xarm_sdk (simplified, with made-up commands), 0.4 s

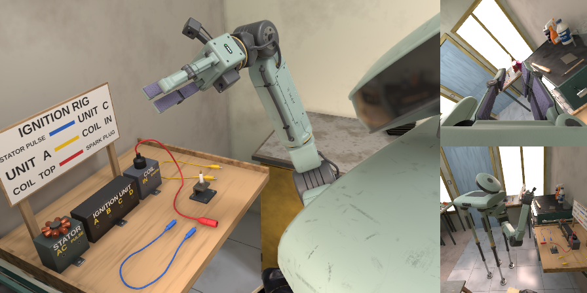R 524 91 460, -23 97 -7, 74 13 -66, 30. Camera 64 336 648, 70 -52 -49, -62 -78 -6
arm.set_servo_cartesian([524.4, 90.5, 459.5, -95.7, -48.1, 17.7])
arm.set_gripper_position(214)

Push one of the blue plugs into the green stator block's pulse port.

arm.set_servo_cartesian([599.4, 96.6, 355.3, -123.2, -41.0, 12.8])
